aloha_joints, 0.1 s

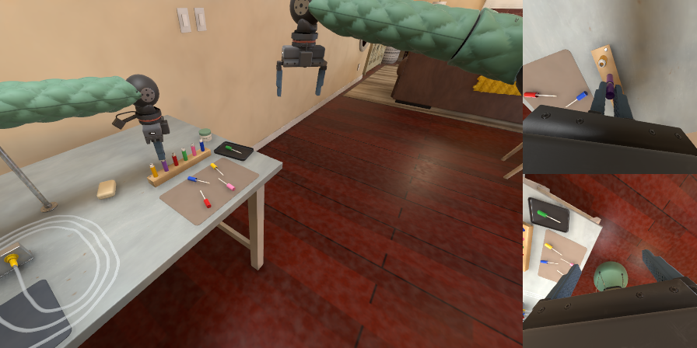R joints 109 39 -92 93 105 -99 55, 815 -172 284, 0 0 -100, 0 -100 0, 110. L joints 105 51 -106 103 97 -85 157, 787 284 94, -1 2 -100, 96 29 0, 14. Torso joints 503. Camera 149 -6 494, 78 -6 -62, -8 -100 0
[1.827, 0.883, -1.841, 1.790, 1.697, -1.484, 2.746, 0.13, 1.900, 0.682, -1.609, 1.623, 1.829, -1.722, 0.956, 1.00, 0.503]

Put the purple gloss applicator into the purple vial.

[1.825, 0.880, -1.841, 1.786, 1.700, -1.483, 2.744, 0.08, 1.900, 0.682, -1.609, 1.623, 1.829, -1.722, 0.956, 1.00, 0.503]
